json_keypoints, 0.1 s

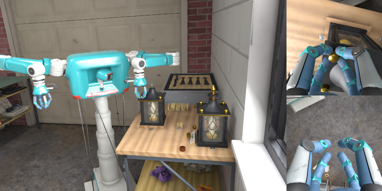R 317 -377 225, 0 0 -100, 40 -92 0, 22, tips 0 -18 123, 18 0 124, 0 18 124, -17 0 123. L 374 199 205, 0 1 -100, -91 -41 0, 16, tips 0 12 122, 13 0 122, 0 -17 123, -16 0 122. Base. Camera 1685 -244 645, -90 32 -30, 35 94 -6
{"right": {"points": [316.9, -377.9, 345.2, 308.5, -357.9, 225.3, 325.4, -396.9, 225.1], "thumb": [0.0, -17.8, 123.2], "index": [18.3, 0.0, 123.5], "middle": [0.0, 18.0, 123.6], "ring": [-17.4, 0.0, 123.1]}, "left": {"points": [374.3, 197.9, 325.4, 358.0, 191.3, 205.4, 390.5, 205.9, 205.5], "thumb": [0.0, 12.3, 121.7], "index": [12.7, 0.0, 122.0], "middle": [0.0, -16.7, 122.5], "ring": [-15.5, 0.0, 122.5]}, "base": [0.0, 0.0, 0.000]}

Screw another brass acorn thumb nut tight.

{"right": {"points": [316.9, -377.2, 345.6, 308.6, -357.4, 225.7, 325.4, -396.3, 225.6], "thumb": [0.0, -18.4, 122.6], "index": [18.2, 0.0, 123.6], "middle": [0.0, 17.9, 123.7], "ring": [-17.8, 0.0, 123.2]}, "left": {"points": [375.3, 201.1, 327.3, 365.2, 202.2, 207.3, 385.6, 200.9, 207.3], "thumb": [-1.0, -11.8, 104.6], "index": [-20.5, -2.0, 93.9], "middle": [-2.0, 21.4, 90.5], "ring": [21.4, -2.0, 90.5]}, "base": [0.1, 0.0, 0.000]}
